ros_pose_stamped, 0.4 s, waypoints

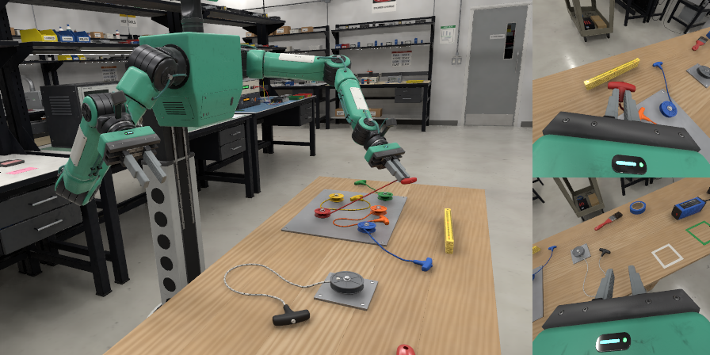R 370 -629 268, 75 -24 -61, -31 -95 -1, 27. L 765 -19 131, 66 -52 -54, -62 -78 -1, 10. Camera 917 -1211 477, -43 86 -28, 90 44 -5
right_pose: {position: {x: 0.3700, y: -0.6292, z: 0.2677}, orientation: {x: 0.886, y: -0.144, z: 0.436, w: 0.067}}
right_gripper: {position: 0.0273}
left_pose: {position: {x: 0.7654, y: -0.0194, z: 0.1313}, orientation: {x: 0.827, y: -0.291, z: 0.455, w: 0.156}}
left_gripper: {position: 0.0100}

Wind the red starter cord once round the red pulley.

right_pose: {position: {x: 0.3699, y: -0.6294, z: 0.2677}, orientation: {x: 0.886, y: -0.144, z: 0.436, w: 0.067}}
left_pose: {position: {x: 0.6994, y: 0.0603, z: 0.1286}, orientation: {x: 0.822, y: -0.315, z: 0.445, w: 0.165}}
left_gripper: {position: 0.0000}
